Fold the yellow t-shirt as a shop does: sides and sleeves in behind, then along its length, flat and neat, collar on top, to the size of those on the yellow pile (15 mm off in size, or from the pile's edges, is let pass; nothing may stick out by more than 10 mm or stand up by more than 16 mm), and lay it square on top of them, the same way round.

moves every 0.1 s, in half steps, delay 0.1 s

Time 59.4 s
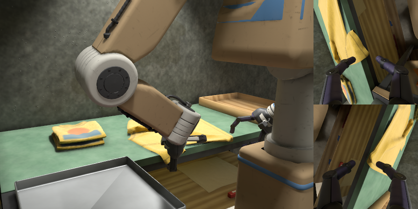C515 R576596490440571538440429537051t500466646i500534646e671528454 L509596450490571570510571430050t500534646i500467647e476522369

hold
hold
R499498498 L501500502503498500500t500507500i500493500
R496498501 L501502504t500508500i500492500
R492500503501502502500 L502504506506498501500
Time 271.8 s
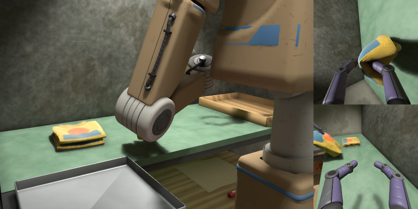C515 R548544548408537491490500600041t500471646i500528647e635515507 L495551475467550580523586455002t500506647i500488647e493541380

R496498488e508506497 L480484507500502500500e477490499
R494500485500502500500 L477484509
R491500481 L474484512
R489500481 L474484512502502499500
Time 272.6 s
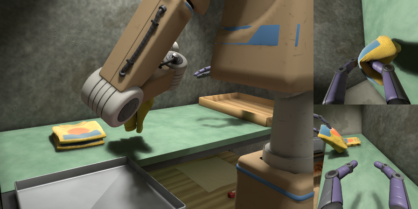C515 R544546543407537493492499600041t500471646i500528647e636521502 L483546481468550580523586455002t500506647i500488647e476533379

R484504472 L465480520500504500500e461468491
R486504471498502501500 L461482521e474478502
R484504472500502503500 L458486523e488488514
R483506470501502502500 L456488525e492490523
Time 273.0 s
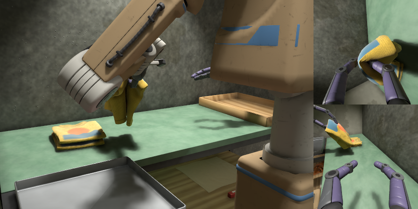C515 R540547537407537494493500600040t500471646i500528647e635526498 L474541487469550581522587455002t500506647i500488647e468526377

R484506467501502502500 L456486527e491488529
R484504467 L456488527499500498500
R482506469500502500500 L456492527
R481506467500504500500 L455494530
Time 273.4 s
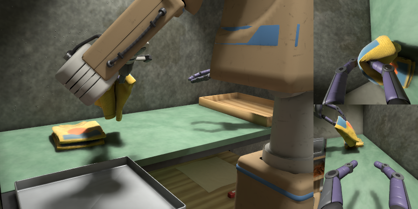C515 R536549531407536495495499600040t500471646i500528647e634530492 L464539493469550581523586455002t500506647i500488647e466523382

R482506466 L452496530
R482506466500502503500 L451496531
R482506466498502501500 L449496532
R481506467500504500500 L448496533
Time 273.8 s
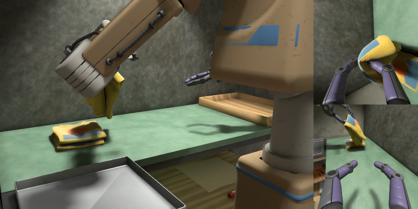C515 R532551524407536497497500600040t500471646i500528647e633534486 L453539500469551580523586454002t500506647i500488647e464521387

R482508469 L449496532
R482506469500502503500 L451496531
R484504467500502503500 L454496531
R485506469 L457496529
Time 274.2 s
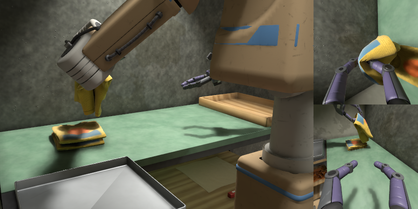C515 R528553518406535499499500600040t500471646i500528647e631538480 L441539507470551581523586454002t500506647i500488647e463518394

R484504472501504502500 L462496526
R486504471 L465496523
R487504472500502500500 L471494518
R487504475500502500500 L477494517
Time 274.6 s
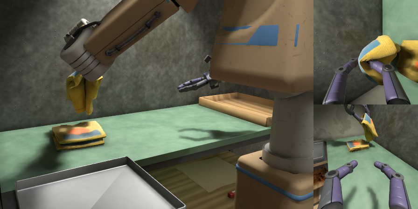C515 R524554511406535501501500600040t500471646i500528647e629540474 L432539513470551581523586454002t500506647i500488647e463514401

R488504477 L481496514
R492504479500502500500 L482498513
R491502481 L482498513
R493500483500502503500 L485498511
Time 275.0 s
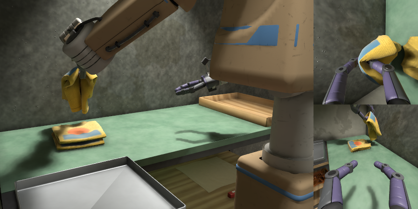C515 R520556506406535502502500600040t500471646i500528647e628542469 L426539517470551581523586454002t500506647i500488647e463511407

R494502485 L487498509
R495500486 L489498508
R497500490 L491500509
R500500493 L496500505
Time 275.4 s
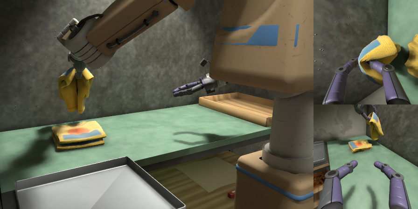C515 R519557503406534503503500600040t500471646i500528647e627542467 L423540520470551581523586455002t500506647i500488647e463509409

R501498494 L498498504
hold
hold
hold
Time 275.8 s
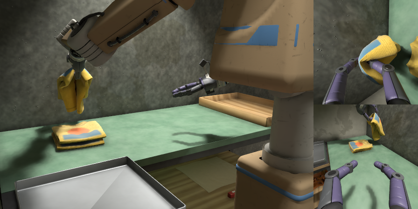C515 R518557502406534503503500600040t500471646i500528647e627542466 L421540521470551581523586455002t500506647i500488647e464508411

R502498499
hold
L506494498
hold
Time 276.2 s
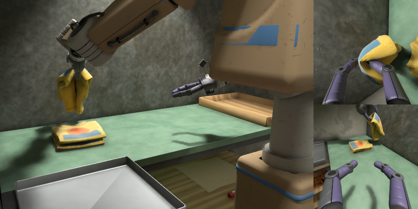C515 R518557502406534503503500600040t500471646i500528647e627542466 L421540521469551581523586455002t500506647i500488647e464508411

hold
hold
hold
hold
